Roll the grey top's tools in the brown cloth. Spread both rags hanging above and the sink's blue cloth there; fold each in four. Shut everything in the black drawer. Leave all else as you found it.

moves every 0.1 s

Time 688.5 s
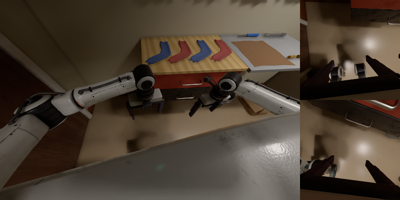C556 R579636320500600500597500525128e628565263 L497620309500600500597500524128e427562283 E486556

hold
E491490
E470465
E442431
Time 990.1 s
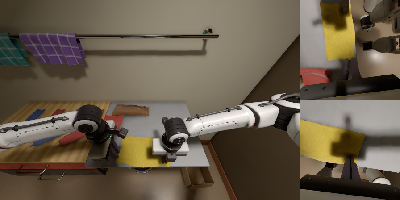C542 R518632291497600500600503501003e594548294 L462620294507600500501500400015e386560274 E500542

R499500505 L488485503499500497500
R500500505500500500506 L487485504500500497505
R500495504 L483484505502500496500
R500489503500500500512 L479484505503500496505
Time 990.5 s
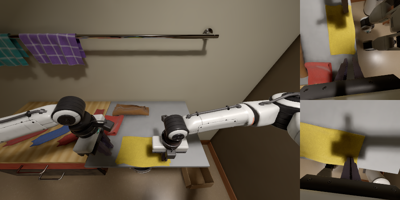C542 R518631293497600499600503501003e594547294 L456613295513599502501501400025e379555267 E500542

R500486503 L477484505503501496500
R501486504500500500518 L478484505503501496504
R503489507 L479486506503500497500
R505493511500500500507 L480488507502500498503
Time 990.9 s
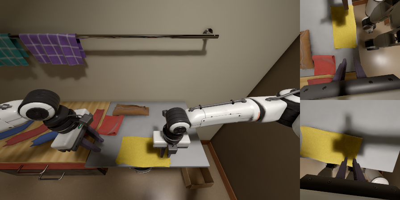C542 R519625295497600500600503502028e595544294 L446607298518598506501506400032e371548256 E500542

R505494513e504492499 L481489508501500498500
R505494514500500500506 L482489508501500499503
R506494513 L481489507501500499500
R506494513 L482489507501500499500
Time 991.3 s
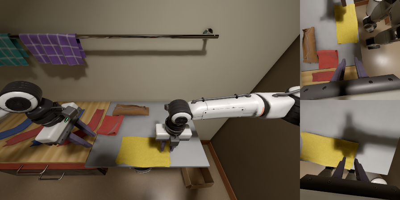C542 R521623300497600499600503501034e597541293 L439602301520598507501507400035e367544248 E500542

R503496507 L490494504501500499500
L497499502
hold
L500500500
hold
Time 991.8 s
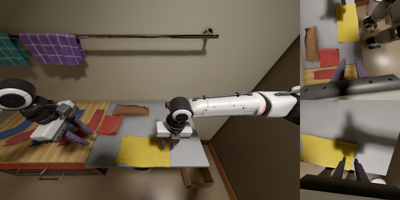C542 R522622302497600500600503502034e598541293 L436601302521597508501508400035e367543246 E500542

R499503500
R499507499
R499510498
R498512497501501501500
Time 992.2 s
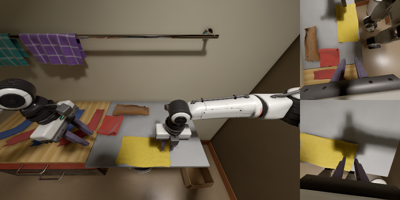C542 R521625302496600500600504501034e597542293 L436601302521597508501508400035e367543246 E500542

R498513497
R498513497
R498510499500500501500
R499508499
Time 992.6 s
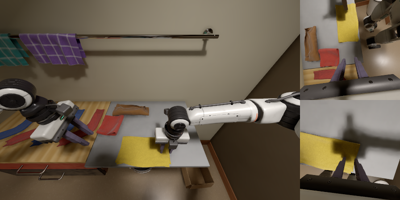C542 R521630301495600500600505501034e597546292 L436601302521597508501508400035e367543246 E500542

hold
hold
hold
R501501500500500497500
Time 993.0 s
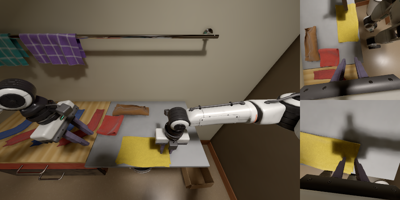C542 R521631301496600500600504501034e597546292 L436601302521597508501508400035e367543246 E500542

R502501500500500493500
R502501500500500492500
R502501500500500493500
R502501499500500496500
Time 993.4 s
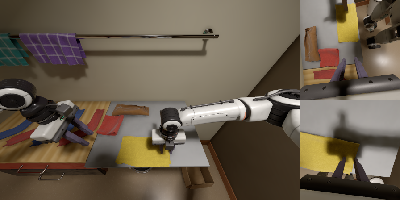C542 R522632301505600500600495501034e591546295 L436601302521597508501508400035e367543246 E500542

hold
hold
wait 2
R500502500500500499500
R501503500
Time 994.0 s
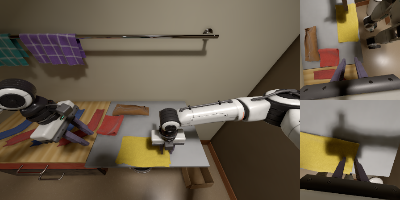C542 R522632301507600500600493501034e590546296 L436601302521597508501508400035e367543246 E500542

R501503500
R500503500
R499503500
R497502500
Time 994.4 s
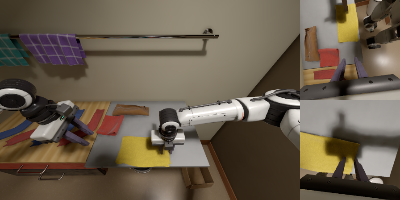C542 R521632301507600500600493501034e589546296 L436601302521597508501508400035e367543246 E500542

R496502500
R497503500
R497503500
R497503500500500501500 L500500500
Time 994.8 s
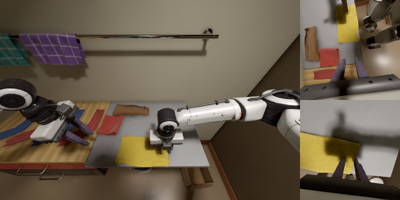C542 R520632301507600500600493501034e588546296 L436601302521597508501508400035e367543246 E500542

R498503499500500504500
R500502499500500506500
R500502500499500507500
R500501500499500505500
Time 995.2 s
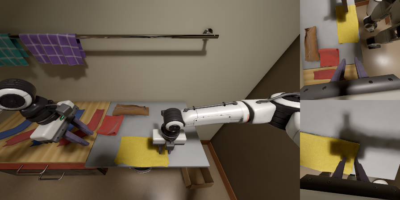C542 R520632301498600500600502500034e593547294 L436601302521597508501508400035e367543246 E500542

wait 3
R500503500
hold
R500504500
R500504500500500501493
